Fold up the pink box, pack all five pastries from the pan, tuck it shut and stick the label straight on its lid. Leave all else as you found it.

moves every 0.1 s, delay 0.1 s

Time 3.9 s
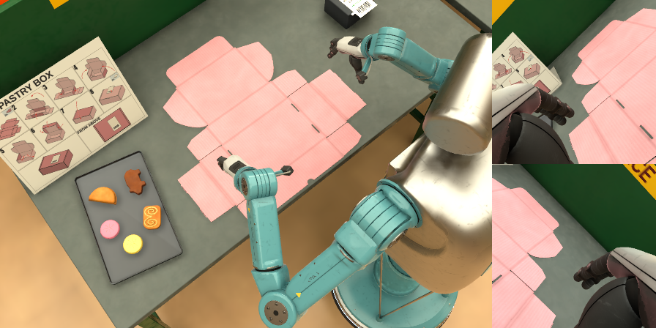C566 R546826467500600500436500577096t515488623i521606624m504606625e615826455 L472832387500600500564500423096t515512623i521394624m504394625e499816303

hold
R500503500e501501503 L500503500
R500511500e502506509 L500511500e497506498
R500520501e504512516 L500519501e496512497
R499526501e506514521 L499525501e496516496
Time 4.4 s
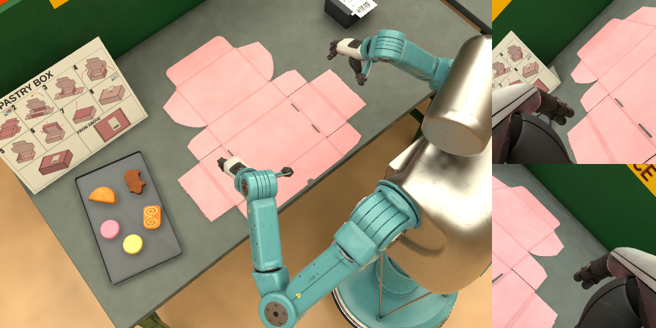C566 R546829467500600500436500577096t515488623i521606624m504606625e615828456 L473836387500600500564500423096t515512623i521394624m504394625e498817303

R499527500499500500500e506512522 L499527500e498518496
R500525500e505512521 L500526499e499518497
R501520500e502511519 L501521499e497517498
R501513500500500500500e497510517 L501513500e494514499
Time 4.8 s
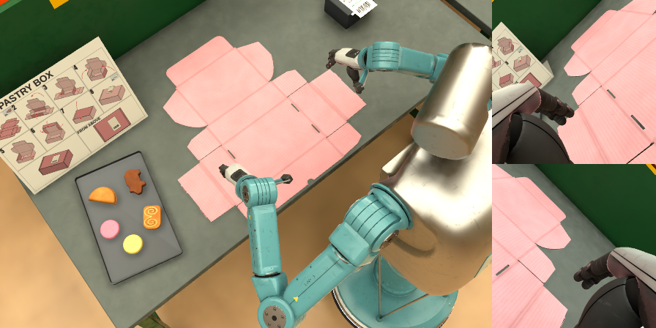C566 R546840467500600499436501577096t515488623i521606624m504606625e618833465 L472847387500600500564500423096t515512623i521394624m504394625e498824301

R500504499e496505510
hold
hold
hold
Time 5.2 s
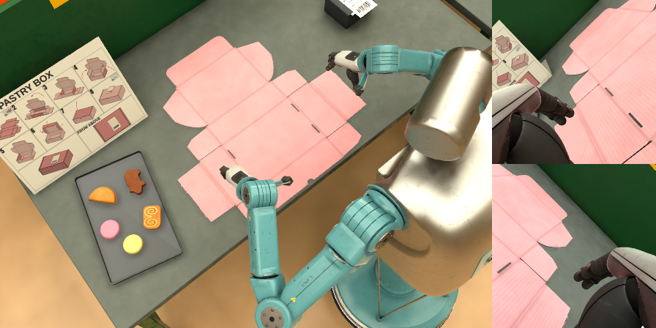C566 R546841467500600500436500577096t515488623i521606624m504606625e617836470 L472848387500600500564500423096t515512623i521394624m504394625e496828301

hold
L499500500
B499505499
B496517498
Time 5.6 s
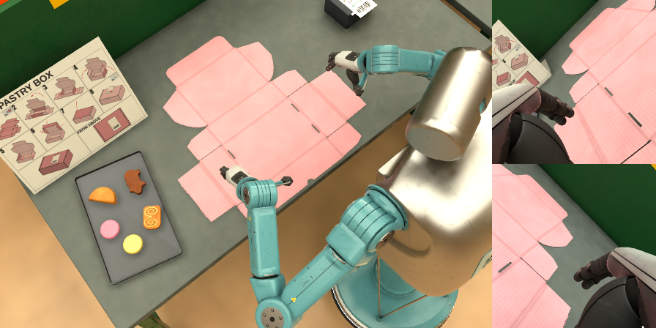C566 R546842467500600500436500577096t515488623i521606624m504606625e617836470 L472848387500600500564500423096t515512623i521394624m504394625e496828301

R499500499 B492532497
B489544496
B487552495
R500500500 B487554495
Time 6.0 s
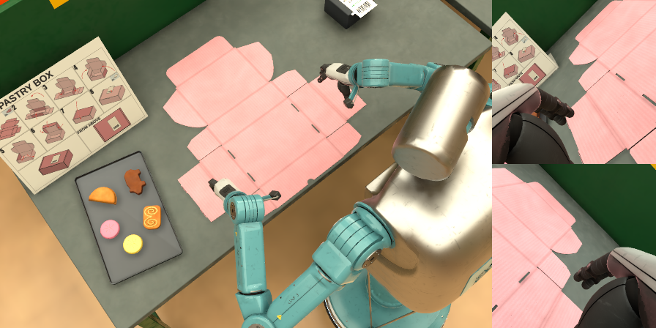C566 R536842453500600499437500578096t515488623i521606624m504606625e607836454 L461848373500600500563500422096t515512623i521394624m504394625e484828287

B487552495
B489544496
B492532497
B496518498
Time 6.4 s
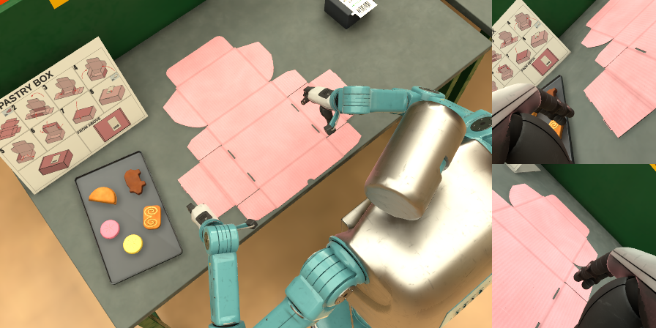C566 R526842438500600500438500579096t515488623i521606624m504606625e598836440 L450849359500600500562500421096t515512623i521394624m504394625e473828274

hold
hold
hold
hold
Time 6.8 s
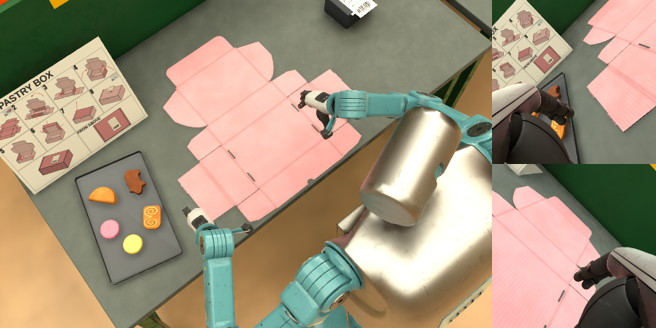C566 R524842436500600500439500579096t515488623i521606624m504606625e595836437 L449848358500600500562500421096t515512623i521394624m504394625e470828271

hold
hold
hold
R504509518500497498500 L496506519498503500500
R507518537500494497500 L491513538497506500500e479505537
